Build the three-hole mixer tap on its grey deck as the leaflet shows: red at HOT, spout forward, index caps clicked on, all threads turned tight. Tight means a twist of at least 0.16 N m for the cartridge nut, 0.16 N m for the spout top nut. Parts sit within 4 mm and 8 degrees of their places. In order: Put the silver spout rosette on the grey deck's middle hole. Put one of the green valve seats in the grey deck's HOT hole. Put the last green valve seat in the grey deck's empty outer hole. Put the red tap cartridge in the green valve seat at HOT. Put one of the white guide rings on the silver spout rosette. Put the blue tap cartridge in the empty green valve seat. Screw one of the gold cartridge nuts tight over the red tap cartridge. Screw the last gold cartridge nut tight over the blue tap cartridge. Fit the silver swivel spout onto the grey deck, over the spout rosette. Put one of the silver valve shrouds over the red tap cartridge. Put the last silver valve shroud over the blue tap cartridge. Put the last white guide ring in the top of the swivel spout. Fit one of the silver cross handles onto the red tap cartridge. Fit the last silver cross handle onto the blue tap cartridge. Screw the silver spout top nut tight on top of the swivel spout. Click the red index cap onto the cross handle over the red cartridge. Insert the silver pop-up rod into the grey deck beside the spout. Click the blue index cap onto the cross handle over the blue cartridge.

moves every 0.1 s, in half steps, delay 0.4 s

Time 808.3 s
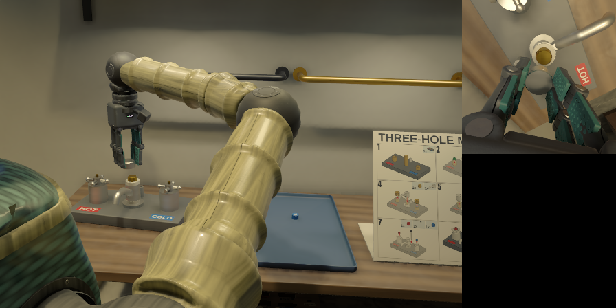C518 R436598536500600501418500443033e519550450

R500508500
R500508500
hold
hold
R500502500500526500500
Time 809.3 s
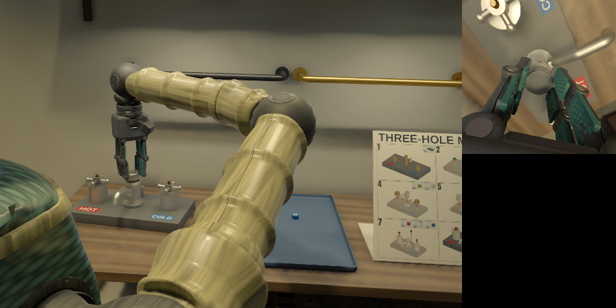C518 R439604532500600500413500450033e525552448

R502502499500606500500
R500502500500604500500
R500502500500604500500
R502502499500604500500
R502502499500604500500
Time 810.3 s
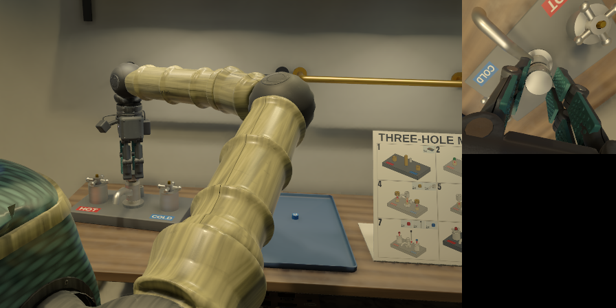C518 R439604532500600500476500597033e523543446

R502502499497604499500
R502502499499604498500
R502502499500606500500
R502502499500606500500
R502502499499608498500
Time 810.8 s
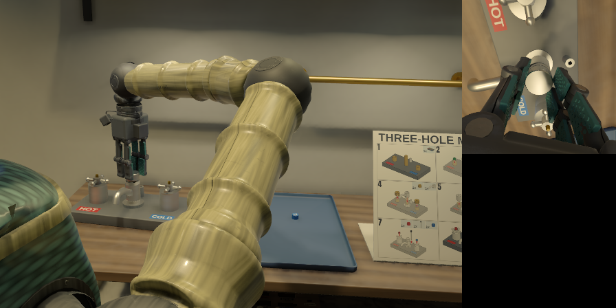C518 R439604532500600500568500573033e521536445

R502502499499608498500
R502502499499608498500
R502502499499608498500e470460487
R502502499499610498500
R502502499499608498500
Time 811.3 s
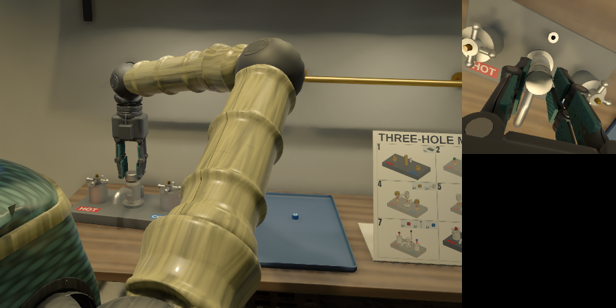C518 R439604532499600500598501482033e516528442

R502502499499608498500
R502502499499610498500
R502502499499612498500
R502502499497610499500
R502502499497592499500
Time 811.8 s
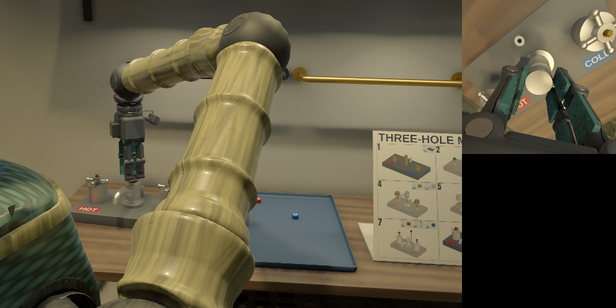C518 R439604532499600500536501407033e509518439

R502502499499570498500e463474489
R502502499500540500500
hold
hold
R503502501499498498516
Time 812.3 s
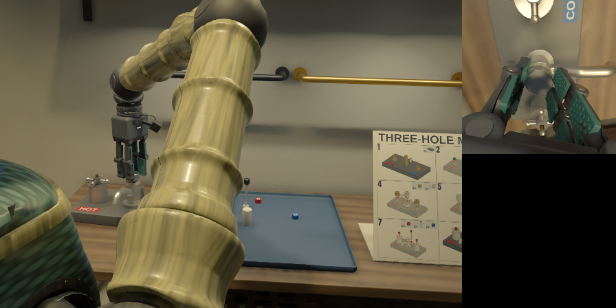C518 R439604532500600500442500419033e500509435

hold
hold
R502502499500500500500
hold
R500500500
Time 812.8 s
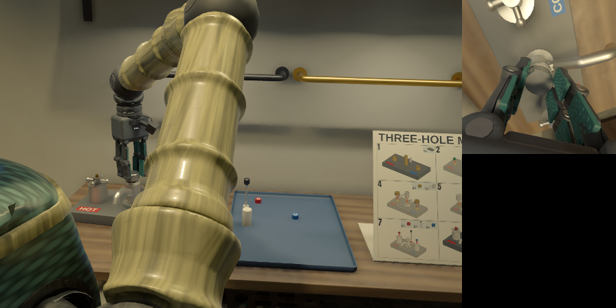C518 R439604532500600500428500430033e497507435

R498498501500494500500
R496498499500474500500
R497498499500450500500
R500498500500424500500
R500496500500404500500
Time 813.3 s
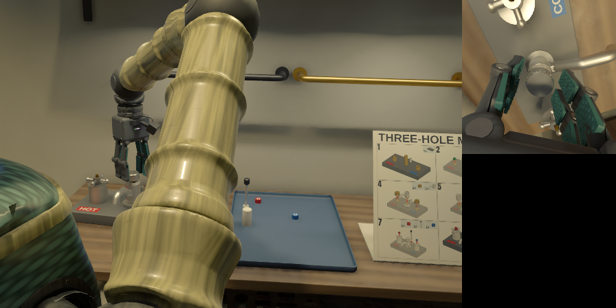C518 R439605532500600500428500430049e497507435

R500498500500396500500
R500498500500394500500
R500500500500394500500
R500500500500394500500
R499500498500394500500
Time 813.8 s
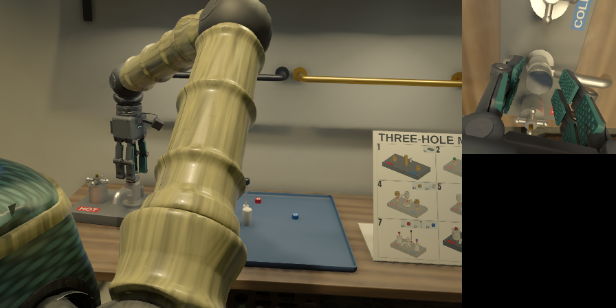C518 R439604532500600500476500403049e503512437

R499500498500394500500
R500500500500394500500
R500502500500394500500
R500500500500394500500
R499500498500392500500
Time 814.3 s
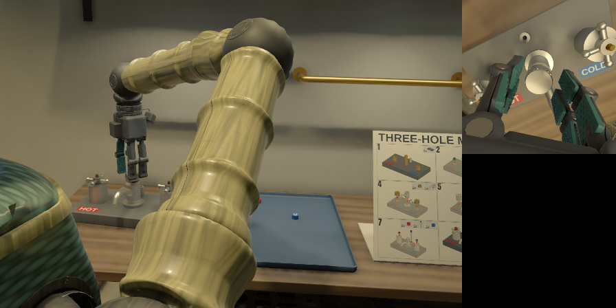C518 R439604532500600500569500427049e512522441

R497500499500394500500
R498500501500394500500
R500500500500394500500
R500500500500394500500
R500500500500394500500
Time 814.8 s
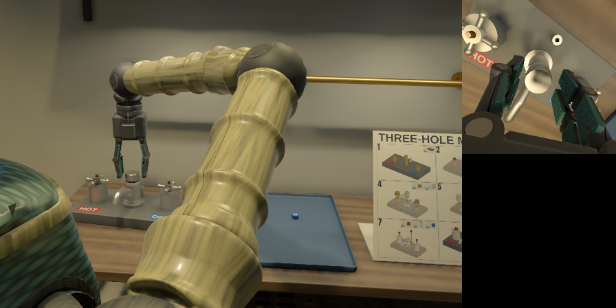C518 R439604532500600500598500520049e518531443

R500500500500394500500
R500500500500394500500
R497500499500394500500
R500502500499396498500
R500504500499400498500
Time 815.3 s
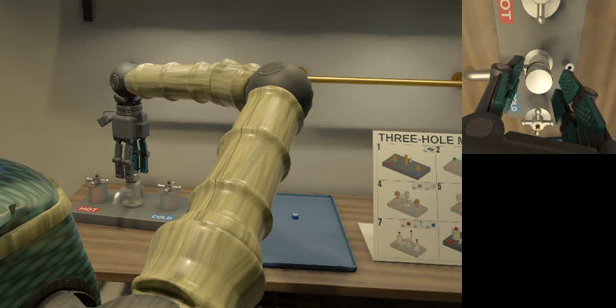C518 R439604532500600500536500593049e522539445

R500502500500416500500
R499500498500434500477
R499500498500462500500
R498500501500486500500
hold
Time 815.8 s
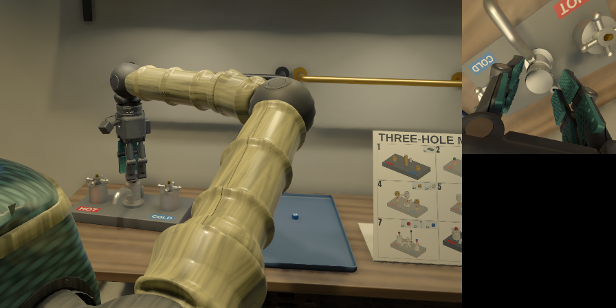C518 R439604532500600500442500582049e524546447

R500500500500504500500
R500500500500524500500
R500502500500546500500
R500502500500574500500
R500502500500596500500
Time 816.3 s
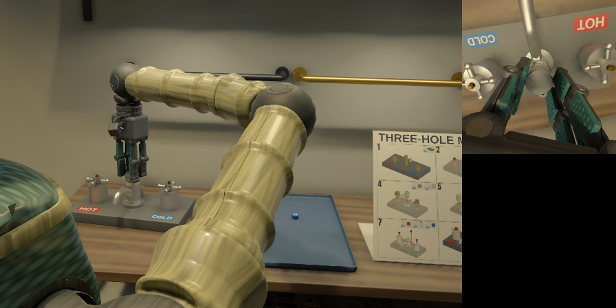C518 R439604532500600500419500559033e524548448

R500502500500604500500
R500502500500604500500
R500502500500606500500
R500502500500604500500
R500502500500604500500
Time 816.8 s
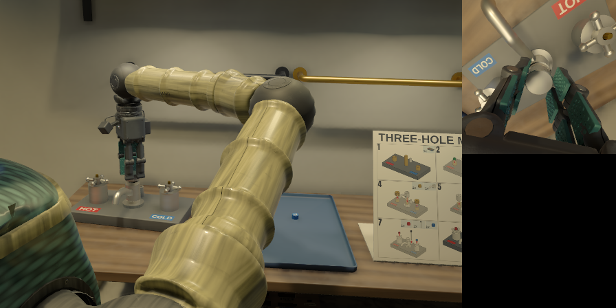C518 R439604532500600500461500592033e523545447

R500502500500606500500
R500502500500608500500e484464490
R500502500500606500500
R500502500500604500500
R500502500498606501500
